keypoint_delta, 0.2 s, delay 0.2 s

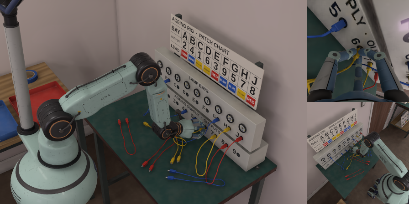R 226 1266 1373, 76 43 48, 64 -46 -62, 7, tips 0 -12 146, 8 5 145, -9 8 146. Base. Camera 2090, 0 63 78, 100 0 0

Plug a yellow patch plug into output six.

R508501506494505506507496492t500522487i475485480m528481477 B500500500
